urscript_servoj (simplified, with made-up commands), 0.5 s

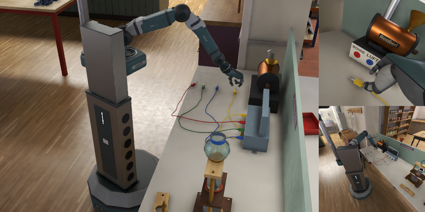R joints 47 64 85 -7 24, 537 -469 854, 23 11 -97, 41 -91 0, 16, tips 15 25 124, 15 69 126, 6 43 74. Torso joints 732. Base. Camera -1240 -1388 1970, 63 55 -54, 65 -76 -2
servoj([0.8177, 1.1092, 1.4759, -0.1290, 0.4191])
rq_move(213)
set_thumb([0.015, 0.025, 0.124])
set_index([0.015, 0.069, 0.126])
set_middle([0.006, 0.043, 0.074])
set_torso([0.732])
set_base([0.000, 0.000, 0.0000])

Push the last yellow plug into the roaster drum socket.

servoj([0.7992, 1.2639, 1.3577, -0.1699, 0.4237])
rq_move(228)
set_thumb([0.015, 0.029, 0.124])
set_index([0.015, 0.062, 0.125])
set_middle([0.006, 0.044, 0.074])
set_base([0.000, 0.000, -0.0004])
